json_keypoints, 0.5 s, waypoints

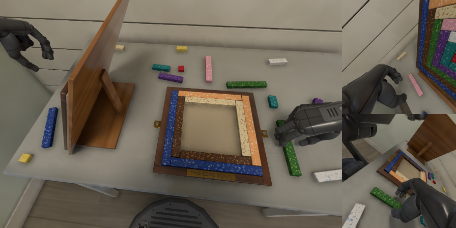R 360 -286 836, 0 0 -100, 2 100 0, 36, tips 15 21 125, 24 72 125, 6 72 125, -10 40 66, -22 39 60. L 478 405 955, 1 0 -100, -98 17 -1, 34, tips 15 -22 125, 24 -72 126, 6 -72 126, -10 -40 66, -21 -38 59. Base. Head 6 47. Camera 156 9 1241, 54 7 -84, 10 -99 -2
{"right": {"points": [360.4, -286.1, 955.8, 359.4, -314.1, 835.8, 360.2, -258.5, 835.7], "thumb": [15.2, 21.5, 124.6], "index": [23.6, 72.1, 125.5], "middle": [6.4, 72.1, 125.2], "ring": [-9.7, 40.4, 66.2], "little": [-21.6, 39.0, 59.7]}, "left": {"points": [477.6, 404.7, 1074.8, 451.7, 409.4, 954.7, 505.3, 399.9, 955.0], "thumb": [15.1, -22.2, 124.6], "index": [23.8, -71.8, 126.0], "middle": [6.0, -71.6, 125.6], "ring": [-9.8, -40.1, 66.1], "little": [-21.3, -38.5, 59.0]}, "base": [0.0, 0.0, 0.000], "head": [0.106, 0.821]}

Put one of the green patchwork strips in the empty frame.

{"right": {"points": [360.1, -285.8, 940.4, 359.3, -313.4, 820.5, 360.2, -258.6, 820.4], "thumb": [15.3, 23.3, 124.6], "index": [23.6, 71.5, 125.4], "middle": [6.4, 70.6, 125.1], "ring": [-9.7, 40.5, 65.7], "little": [-21.3, 39.0, 59.1]}, "left": {"points": [477.8, 404.9, 1074.8, 451.8, 409.5, 954.6, 505.4, 400.0, 955.0], "thumb": [15.2, -22.3, 124.6], "index": [23.8, -72.2, 125.9], "ring": [-9.9, -40.1, 65.6], "little": [-20.7, -38.6, 58.5]}}
